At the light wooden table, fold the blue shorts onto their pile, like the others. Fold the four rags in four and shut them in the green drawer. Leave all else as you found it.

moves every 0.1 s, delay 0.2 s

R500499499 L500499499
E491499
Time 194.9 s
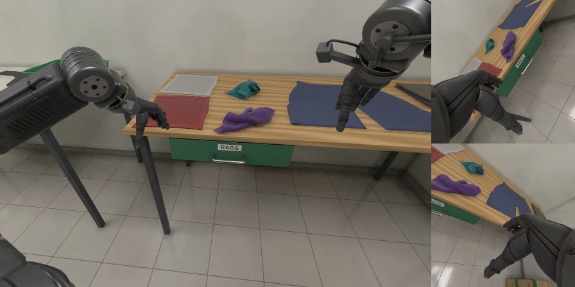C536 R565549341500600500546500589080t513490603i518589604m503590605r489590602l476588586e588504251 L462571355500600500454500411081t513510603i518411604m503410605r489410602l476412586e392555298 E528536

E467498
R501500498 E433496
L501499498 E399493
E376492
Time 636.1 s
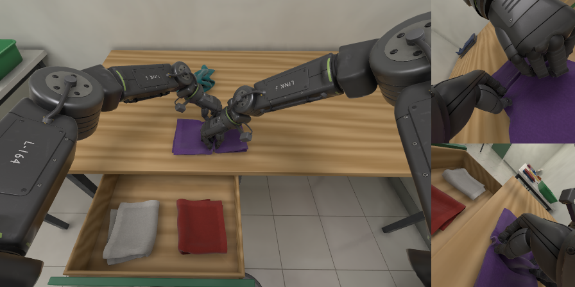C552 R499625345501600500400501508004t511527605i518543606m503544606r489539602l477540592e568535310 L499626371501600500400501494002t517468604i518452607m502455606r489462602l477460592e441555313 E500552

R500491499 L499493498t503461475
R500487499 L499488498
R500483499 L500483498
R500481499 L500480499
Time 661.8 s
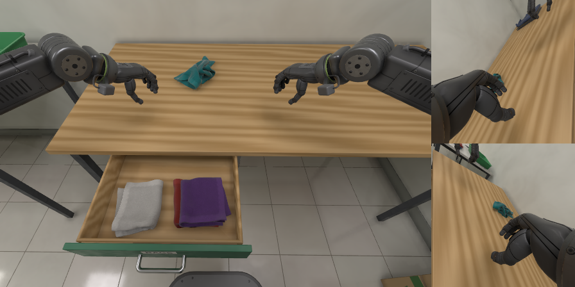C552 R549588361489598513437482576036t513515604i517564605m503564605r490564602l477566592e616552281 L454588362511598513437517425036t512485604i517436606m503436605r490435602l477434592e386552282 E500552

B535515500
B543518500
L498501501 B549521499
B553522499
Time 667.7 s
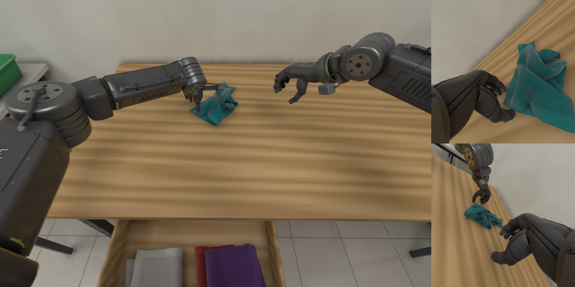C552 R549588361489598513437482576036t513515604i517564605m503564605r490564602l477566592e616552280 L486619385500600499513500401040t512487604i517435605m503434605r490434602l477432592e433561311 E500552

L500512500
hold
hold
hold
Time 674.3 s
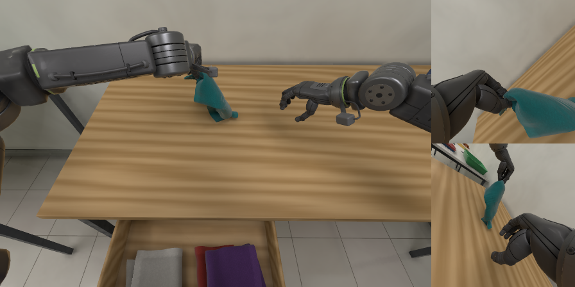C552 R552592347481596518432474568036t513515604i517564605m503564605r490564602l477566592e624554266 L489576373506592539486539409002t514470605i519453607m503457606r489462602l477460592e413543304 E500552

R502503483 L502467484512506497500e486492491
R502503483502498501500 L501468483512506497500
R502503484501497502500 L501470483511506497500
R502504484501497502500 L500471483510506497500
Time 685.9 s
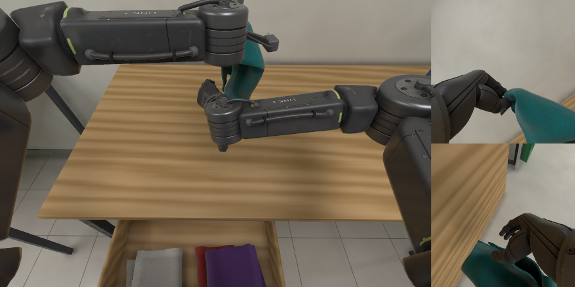C552 R505592364545544577414500550033t513516605i517562605m503562605r490563602l477565592e578556309 L512546372507571570494571429002t514469605i519452607m503456606r489462602l477460592e432532309 E500552

R510510517
R510510516
R511509515e503500499
R510508513e503500499
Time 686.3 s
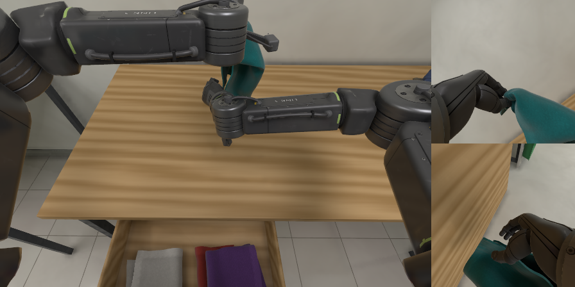C552 R508596370545544577414500550033t513516605i517562605m503562605r490563602l477565592e580558308 L512546372507571570494571429002t514469605i519452607m503456606r489462602l477460592e432532309 E500552

R510506511
R508505509
R506503505
hold
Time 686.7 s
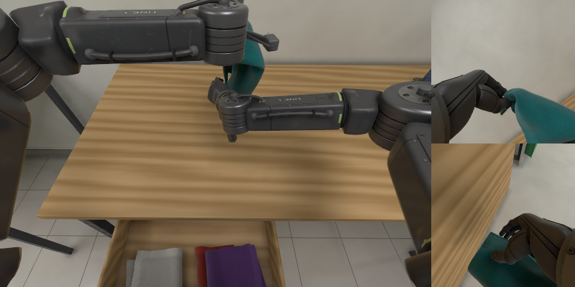C552 R512598375545544578414500550033t513516605i517562605m503562605r490563602l477565592e581558307 L512546372507571570494571429002t514469605i519452607m503456606r489462602l477460592e432532309 E500552

hold
hold
R499499498t500503500i500498500m500498501r500497500l500497500
Rt500506500i500495500m500496501r500495500l500494500
R498498497m500495500r500495500
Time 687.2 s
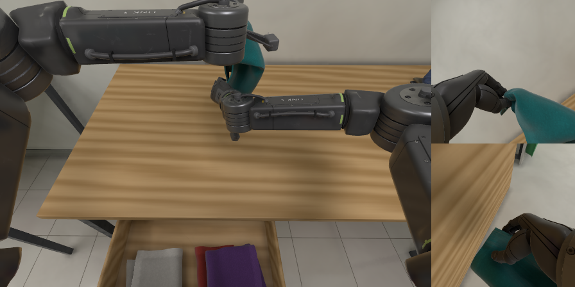C552 R513599376545544578413500550032t513517605i517562605m503562605r490563602l477564592e582558307 L512546372507571570494571429002t514469605i519452607m503456606r489462602l477460592e432532309 E500552

Rt500505500i500495500m500494500r500495500l500495500
R499498497t500505500i500495500m500494500r500495500l500495500
Rt500504500i500495500m500495500r500495500l500495500
Rt500504500i500495500m500494500r500495500l500495500
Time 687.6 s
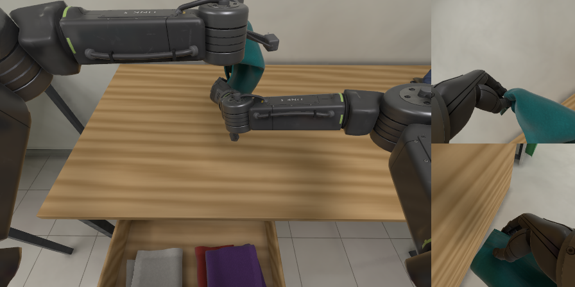C552 R512599376545544578413500550019t513523605i517556605m504555606r490556602l477557592e581558307 L512546372507571570494571429002t514469605i519452607m503456606r489462602l477460592e432532309 E500552

Rt500505500i500495500m500494500r500495500l500495500
Rt500505500i500495500m500494500r500495500l500495500
Rt500505500i500495500m500494500r500495500l500495500
Rt500505500i500495500m500494500r500495500l500495500
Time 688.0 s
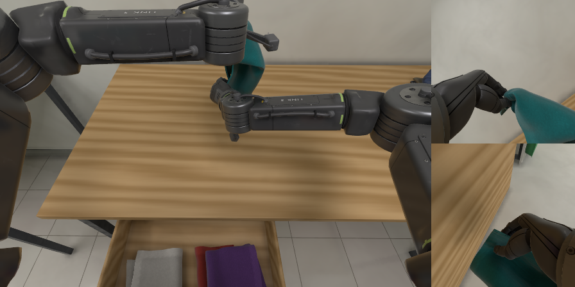C552 R512599375545544578414500550007t513529605i517550605m504548606r490550602l477551592e581558307 L512546372507571570494571429002t514469605i519452607m503456606r489462602l477460592e432532309 E500552

Rt500505500i500495500m500494500r500495500l500495500
Rt500506500i500494500m500494500r500495500l500495500
Rt500507499i500493499m500494499r500495500l500495500
Rt500508499i500493498r500494500l500495500
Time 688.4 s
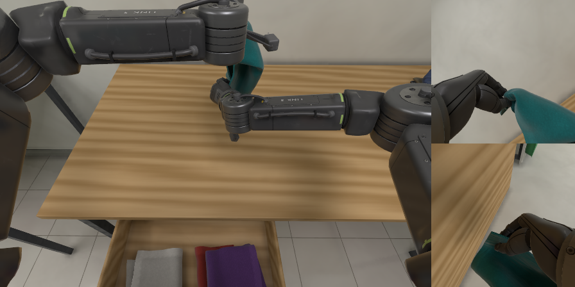C552 R512599375545544578413500550001t513531606i518546606m503543607r489544602l477545592e581558307 L512546372507571570494571429002t514469605i519452607m503456606r489462602l477460592e432532309 E500552

Rt501517495i499491497m501494497
Rt503533485i498484493m501489494
Rt506546472i497476487m502485491
Rt507547470i497475486m501484490
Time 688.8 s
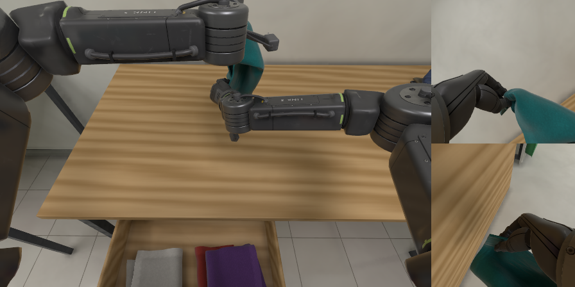C552 R512599375545544578414500550000t513532606i518544606m504542607r489538603l477540592e581558307 L512546372507571570494571429002t514469605i519452607m503456606r489462602l477460592e432532309 E500552

hold
hold
Rm502485491
Rt507544471 L499499499
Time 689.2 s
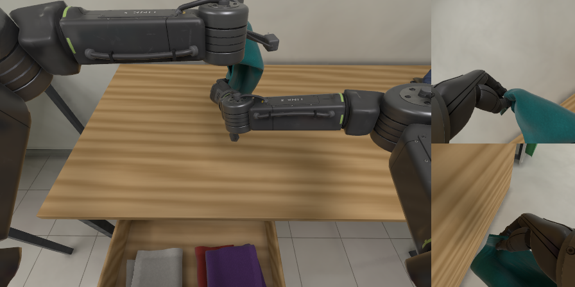C552 R512599375545544578413500550000t512534606i518543606m503541607r489538602l477540592e581558307 L512546372507571570494571429002t514469605i519452607m503456606r489462602l477460592e432532309 E500552

R501495499499500501500 L494500500500501500500
R504490498497500504500 L488502502498503500500
R507483497496500506500 L480504503497506501500
R509479497494500508500 L475506505495508501500
R510476497493500510500 L471508506494509501500e466504489
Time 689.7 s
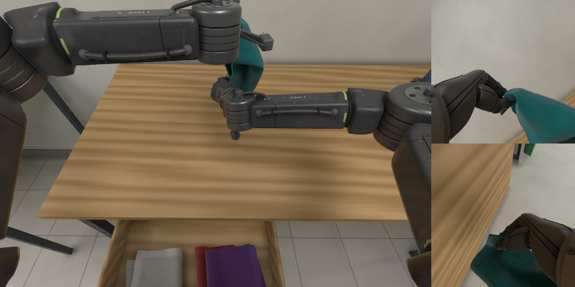C552 R513596375543548576414498550000t512534606i518543606m503541607r489538602l477540592e583557306 L508547373508572569491569428002t514469605i519452607m503456606r489462602l477460592e428533308 E500552

R510474496492500512500 L469510507493509501500e466503487
R511473496491500513500 L469511505493510502500
R511473495491500513500 L469513504492511502500
R510472495491499514500 L471515502492512502500
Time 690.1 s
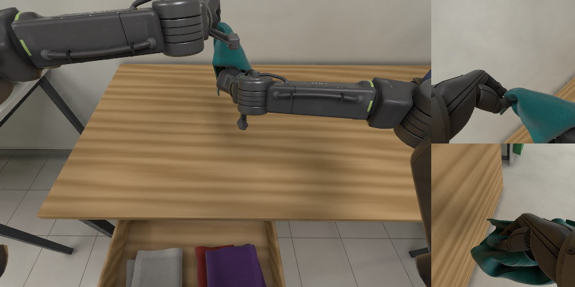C552 R517588374536560571414491551000t512535606i518543606m503541607r489538602l477540592e590552304 L498550375514577562482563425002t515469605i519452607m503457606r489462602l477460592e416534304 E500552

R508473495491498515500 L472516501491512503500
R508473495492498515500 L474517500491512504500
R508474495492498515500e515487489 L476518500491512504500
R507476495492498514500 L478519500492512504500
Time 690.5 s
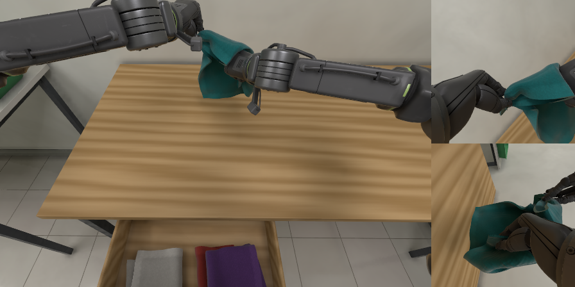C552 R519579372523573564416482551000t512535605i518543606m503541607r489538602l477540592e597548300 L489556376519584551468554422001t515469605i519453607m503458606r489462602l477460592e406536298 E500552

R506477495492498514500 L480519500492511504500
R505480495493498513500 L483518500493510504500e493497494
R505482495494498512500 L485518500493509503500e496495496
R504485496495499511500l499498499 L488516500494508503500e498497498
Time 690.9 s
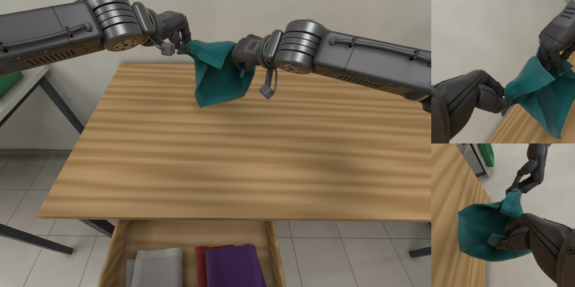C552 R521572370508581558418473551000t512535605i518543606m503541607r489538602l479540592e601545296 L482563376522589539455545423001t516469605i519453607m503459605r489462602l477460592e401536295 E500552

R504486497495499510500 L489515500494506503500e499499499
R504491498 L492511500496504503500
R503494499 Lt502460474
R503497499500501502500 Lm501510494
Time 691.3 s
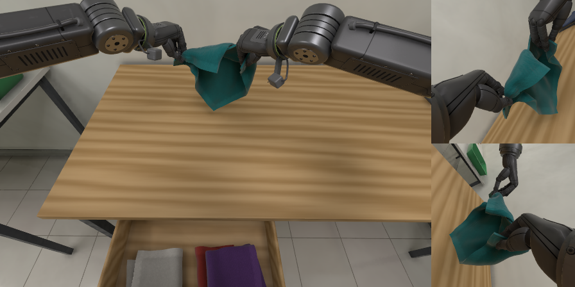C552 R521568369498585552420467550000t512535605i518543606m503541607r490538602l483541591e603544294 L479569376522592532448539424000t517468605i519451607m503460604r489462602l477460592e400535294 E500552

hold
hold
hold
L497501499t500462476i496530486
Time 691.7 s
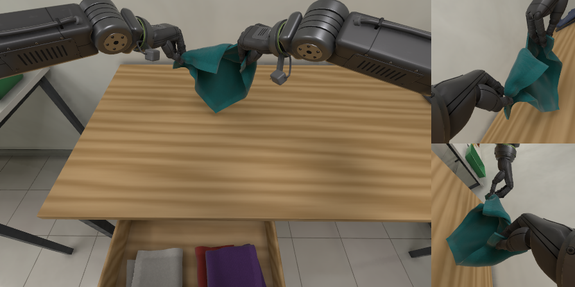C552 R521567369497585552421466550000t512535605i518543606m503541607r490538603l483541592e604544294 L478569376522592531447538424000t519467604i519451607m504461604r489462602l477460592e400535294 E500552

Lt498473485i497523490m500502498r499494501l499495501
Lt495497497i499502498m499488501r499486501l498486501
Lt494516500i499489498m499481501r500480501l499476500
Lt492520501i499488498r500481500l501480499
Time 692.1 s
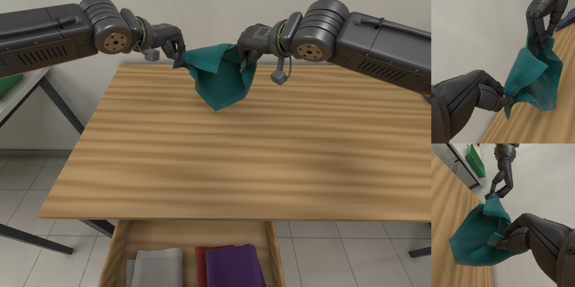C552 R521567369497585552421466550000t512535605i518543606m503541607r490538603l483541591e604544294 L478569376522592531447538424000t520465604i518448608m504458604r489456603l476455593e400535294 E500552

R501500499 Lt494522501i499486498m500484500r501489499l502489499
Lt498509500i500494499m500492500r501494499l502496499
Lt500502500i500499500m500496500
Lt501498500
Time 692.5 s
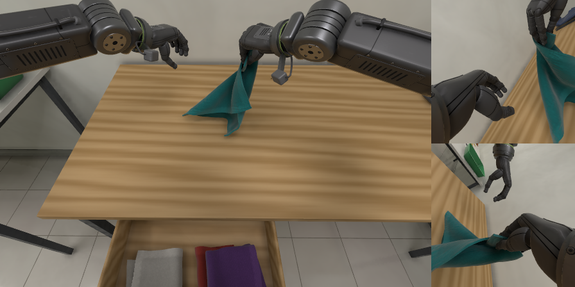C552 R522567369497585552421466551000t512535605i518544606m503541607r489538602l478539591e604544294 L477570376521593531447538424037t512486604i517436605m503437605r489439602l477436592e400535294 E500552

Li500501500
Li500501500
hold
hold
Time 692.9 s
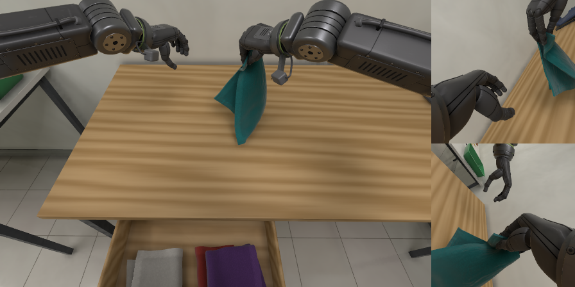C552 R522567369497585552421465551000t512535605i518544606m503541607r489538602l478539591e604544294 L478570376521593531447538424035t512484604i517437605m503437605r490437602l477435592e400535294 E500552

hold
hold
L501499498
hold
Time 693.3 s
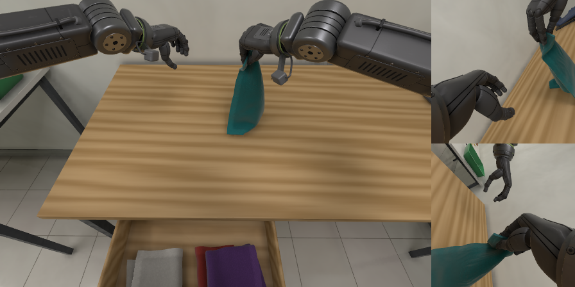C552 R522567369497585552421465551000t512535605i518544606m503541607r489538602l478539591e604544294 L478570376521593531447538424034t512484604i517437605m503437605r490437602l477435592e400535294 E500552

hold
hold
hold
hold
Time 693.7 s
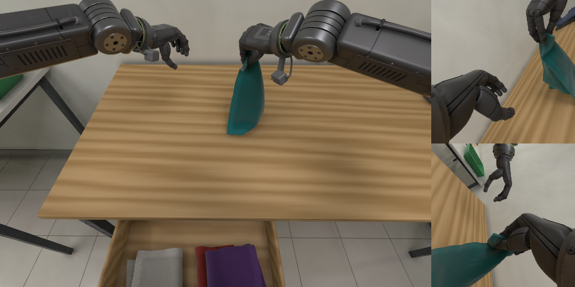C552 R522567369497585552421465551000t512535605i518544606m503541607r489538602l478539591e604544294 L478570376521593531447538424034t512484604i517437605m503437605r490437602l477435592e400535294 E500552

hold
hold
hold
hold
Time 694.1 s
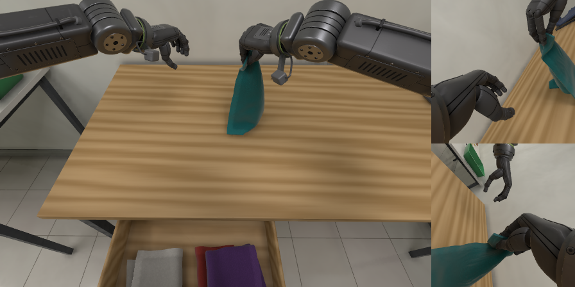C552 R522567369497585552421465551000t512535605i518544606m503541607r489538602l478539591e604544294 L478570376521593531447538424034t512484604i517437605m503437605r490437602l477435592e400535294 E500552

hold
hold
hold
hold
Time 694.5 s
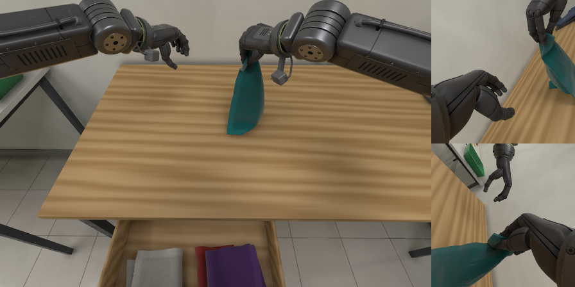C552 R522567369497585552421465551000t512535605i518544606m503541607r489538602l478539591e604544294 L478570376521593531447538424034t512484604i517437605m503437605r490437602l477435592e400535294 E500552

hold
hold
hold
hold
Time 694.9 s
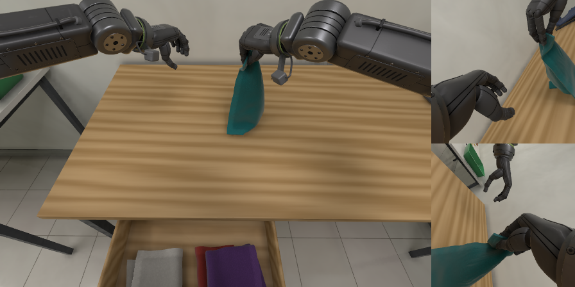C552 R522567369497585552421465551000t512535605i518544606m503541607r489538602l478539591e604544294 L478570376521593531447538424034t512484604i517437605m503437605r490437602l477435592e400535294 E500552

hold
hold
R500497498500500502500 L495500496499501500500
R500495498500499504500 L489501493499502501500
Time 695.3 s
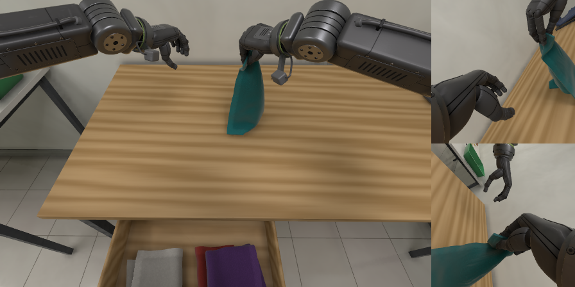C552 R522567369497585552421465551000t512535605i518544606m503541607r489538602l478539591e604544294 L478570376521593531447538424034t512484604i517437605m503437605r490437602l477435592e400535294 E500552

R500493497499499506500 L483502489498503501500
R500491496499498507500 L480502487498504502500
R501489495499498508500 L478503485497504502500
R501488495500498509500 L478504483497505502500
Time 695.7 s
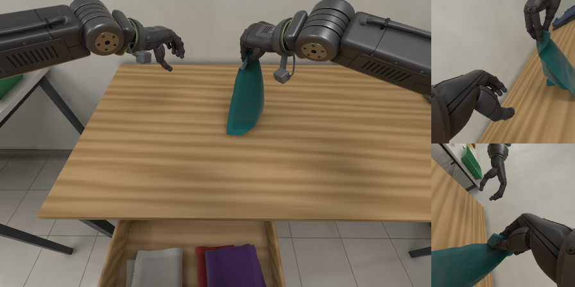C552 R522565369491585551423461551000t512535605i518544606m503541607r489538602l478539591e605544293 L473571373521593529444535425034t512484604i517437605m503437605r490437602l477435592e396536291 E500552

R501486494499498510500 L480505481497505502500
R500485493499497511500 L481506479498505502500
R500483493499497511500 L483508476499505501500
R501481492499497512500 L483509474499505500500
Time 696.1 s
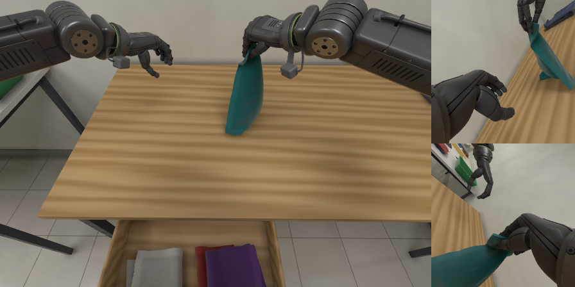C552 R521561367480584550426453549000t512535605i518544606m503541607r489538602l478539591e608545291 L465572367520595525439532427034t512484604i517437605m503437605r490437602l477435592e391538285 E500552

R500479492499497512500 L484511473499505500500
R500479491499497512500 L485512472499504500500e484508478
R500478491500498512500 L486513471500504500500e485507477
R500478491500498512500 L487514470500504500500
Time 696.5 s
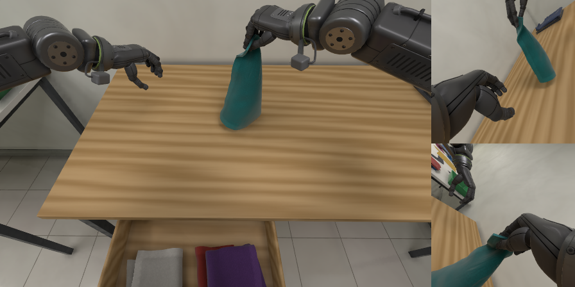C552 R521554365466581548432444547000t512536605i518544606m503541607r489538602l478539591e610546288 L460576358521595523435531431034t512484604i517437605m503437605r490437602l477435592e384541277 E500552

R500477490501498512500 L488514470500505500500
R500477490501498511500 L490515470499505500500
R499477490502498511500 L492515470499504500500
R499477490502499510500 L494516471499504501500
